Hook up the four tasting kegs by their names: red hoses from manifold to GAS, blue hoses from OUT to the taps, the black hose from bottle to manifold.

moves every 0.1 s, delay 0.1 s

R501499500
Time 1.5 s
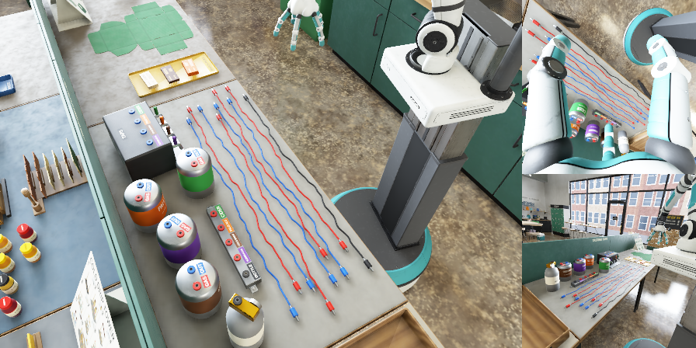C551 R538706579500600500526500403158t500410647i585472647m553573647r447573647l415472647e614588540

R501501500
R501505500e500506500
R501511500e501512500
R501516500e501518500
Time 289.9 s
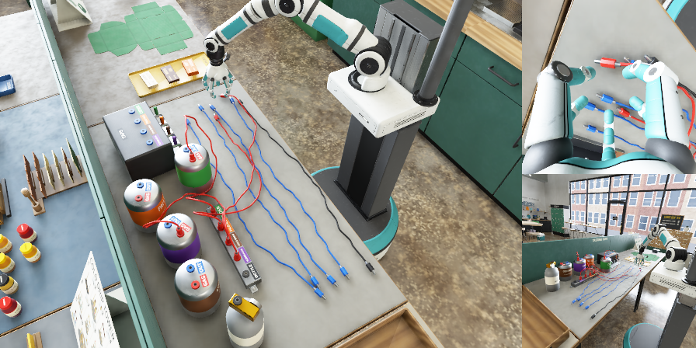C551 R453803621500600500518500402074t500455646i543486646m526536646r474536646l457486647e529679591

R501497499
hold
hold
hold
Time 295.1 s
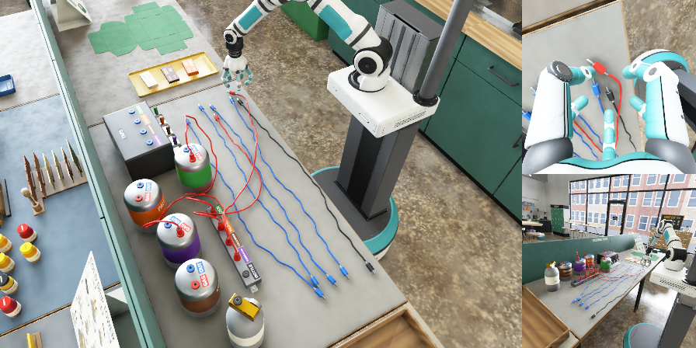C551 R473801632500600500575500434074t500455646i543486646m526536646r474537647l457486647e539669597

R508529503500505501500t500509500i491503500m495492500r506491499l510504499
R506528503500505501500t500511500i489504500m494491500r507490500l511504500
R504525502t500511500i489504500m493491500r507491500l511503500
R502519500t500511500i489504500m493491500r507491500l510503500
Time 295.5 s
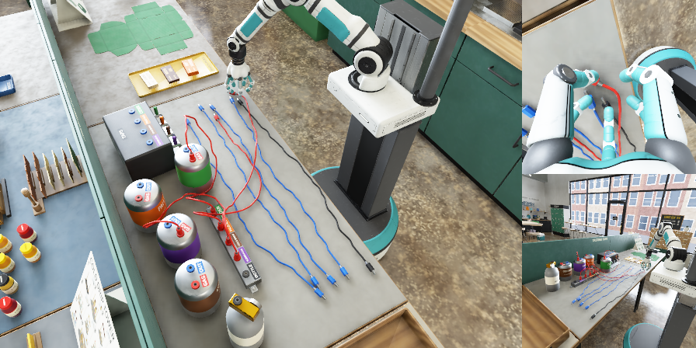C551 R476813633500600500570500428057t500464646i536488646m522530646r479529646l466489646e536675600

R502512499t500511500i489503500m493491500r507491500l511503500
R501507499t500511500i489503500m493491500r507491500l511504500
R501503500t500512500i489503500m493490500r507490500l511504500
Rt500512500i489504500m493490500r507490500l504501500
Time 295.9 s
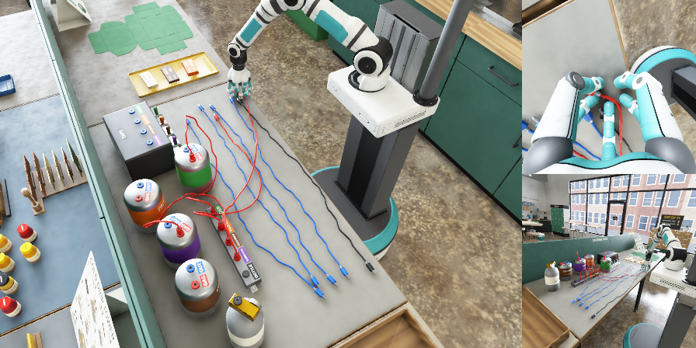C551 R476819633500600500569500428031t500477647i523493647m514520647r487519647l477493647e534679601

Rt500506498i495502498m497495498r503495498l507501498
Rt500513493i484505491m490486491r510485490l520504490
Rt500519488i475508482m483479482r517478481l531509481
Rt500521487i474508482m481477480r519476479l532509479
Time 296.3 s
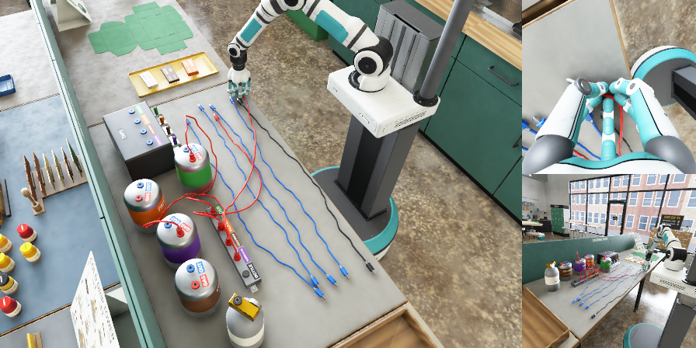C551 R476819633499600500569500428014t500485646i513496645m510512646r491511646l482495646e534679601

Ri483506487m482479481
Ri484506488r516479481l525506483
Rl525506482
hold
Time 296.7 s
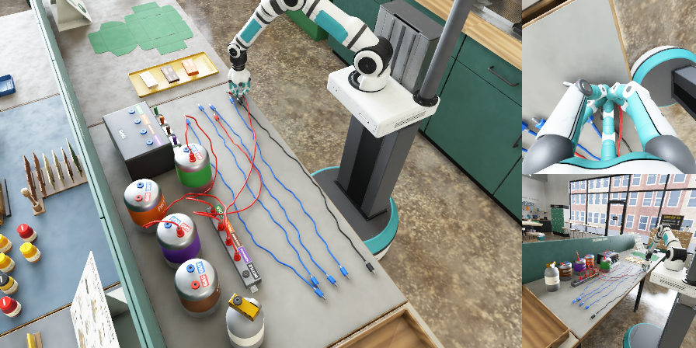C551 R476820633500600500569500428007t500489644i504498640m509507644r492509645l489498644e534679601

hold
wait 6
R502500499
R502496499
R502489498
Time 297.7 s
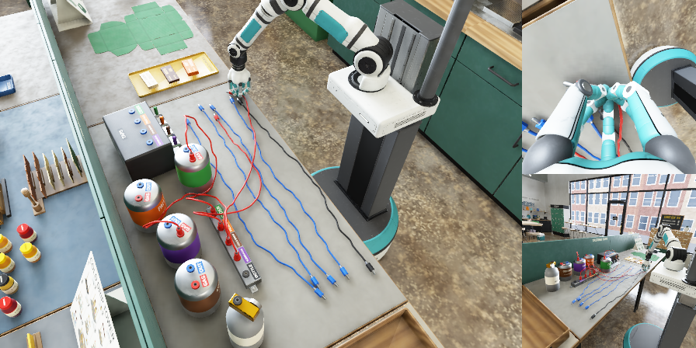C551 R476820633500600500569500428007t500489644i504498640m509507644r492509645l489498644e534679601

R501478495t500512493i490504494m487488489r513484488l518504489
R501470491500501501500t500506497i498501499m492494495r508491494l510502495
R501463483501505503500
R501458476502509505500i497502499l511502494
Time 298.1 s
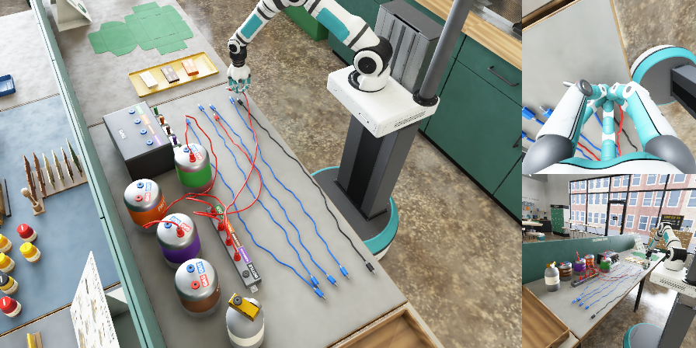C551 R476812631499600500569501427007t500489645i504498641m509507644r492509645l488498645e537673599

R500454467502512507500r509490493
R500453460502513508500
R500455455501513509500i497502498l512502493
R501459452500512510500t500501501i510498505m497503502r500502501l498497501
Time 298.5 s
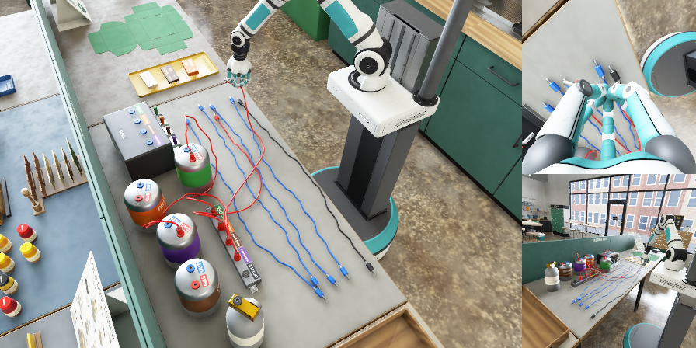C551 R475792617489599505555510417008t500488646i504497641m510507644r492509646l488498645e546656587

R501462450499511511500t500502499i504500503m496501499r504497498l504499498
R500464449497510511500t500510494i494503496m489491492r511488490l515502491
R500466448496509511500t500502499i505499504m497501500r503500500l504498500
R500468446495508512500t500505497i502500501m494497497r505496496l506500497
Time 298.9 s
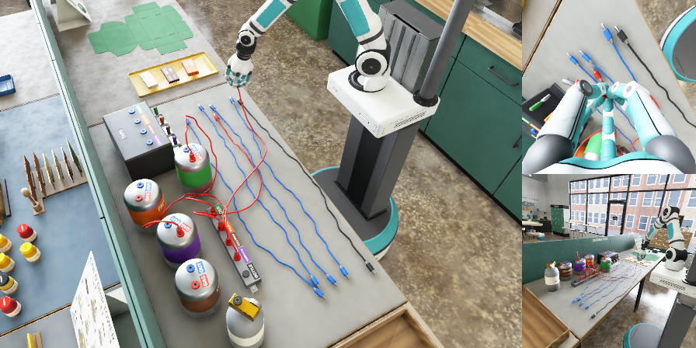C551 R475775595474596507538517409009t500487647i505497642m510508646r492509646l486498646e560642573

R500470445494508512500t500512493i492503495m487488490r511487489l516503490
R499472445492508511500t500520487i483507486m482481481r517479480l526505481
R499474444491507511500t500521487i482506486m481480480r517478480l527506481
R499476443490506511500t500520487i482506485m481479479r517477479l526506480
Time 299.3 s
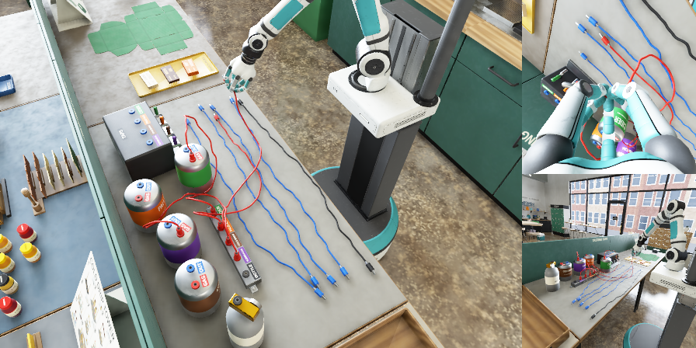C551 R474762571458591503523514404008t500489646i505498642m510508646r493509646l487498645e574635564

R499477443488505510500l525505481
R499479442487505509500
R499481441486505508500
R498483440484504507500m481480480
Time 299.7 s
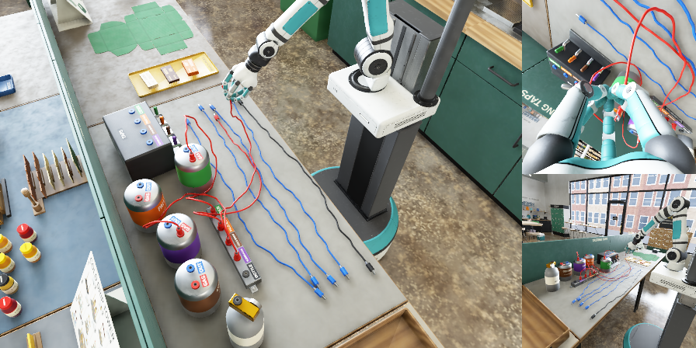C551 R473751545444583493513501401007t500490645i505498642m510508646r493509646l488499645e584633560

R498484440484504506500
R498485439483504505500
R498486438483504504500
R498488437482504503500
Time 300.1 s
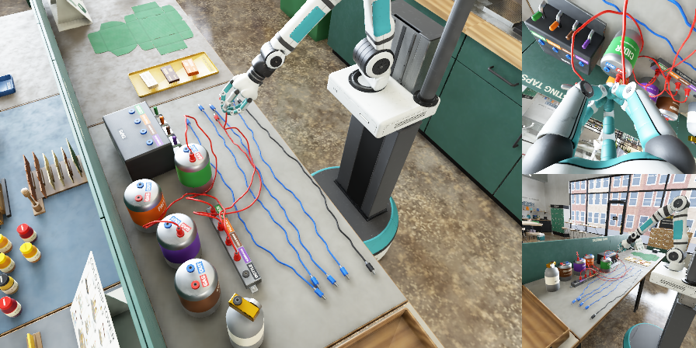C551 R472744519436574479507478403007t500490645i505498642m510508646r493509646l489499645e586632557

R498490437482504502500
R498491437481503501500
R497492437480503500500
R497494437480503498500
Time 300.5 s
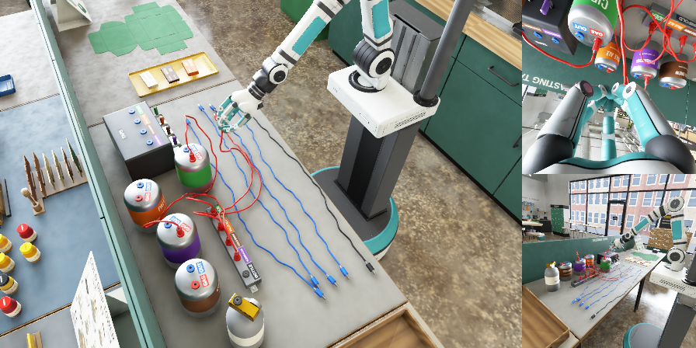C551 R470740491432564464502453412007t500490645i505498642m510508646r493509646l489499645e581634551

R497496438480503497500
R497498439480503497500
R496500439480503496500
R495501439480503495500
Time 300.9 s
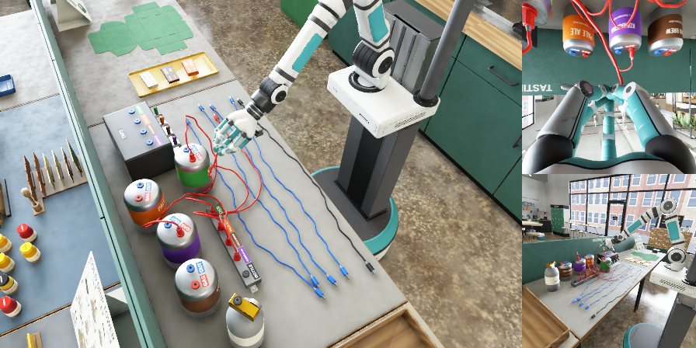C551 R469738463432554450496429429007t500490645i505498642m510507645r493509646l489499645e574638541

R494503440479503495500
R494504440479503494500
R494506440479502494500
R494508441478502494500
